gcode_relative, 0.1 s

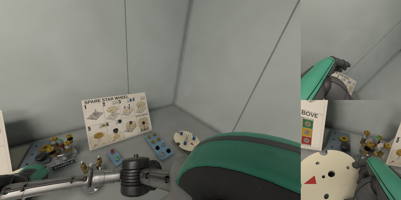R 556 93 905, 20 26 -94, 81 -58 1, 47, tips 14 5 124, 18 90 125, 6 44 69, -10 40 62, -21 40 56. L 461 110 1292, -24 -97 1, -95 24 -19, 96, tips 15 12 123, 21 -106 124, 4 -106 125, -13 -107 122, -28 -104 102. Base. Head -46 22. Camera 99 -66 1387, 62 -67 -41, -71 -70 5

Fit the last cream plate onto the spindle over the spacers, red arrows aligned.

T1 G91 G1 X-0.5 Y-2.2 Z20.6 A0.0 B0.0 C0.0 S31.3
T1 M100 (middle) 0.0 0.0 -1.0
T1 M100 (ring) 0.0 0.0 -1.2
T1 M100 (little) 0.0 0.6 -1.1
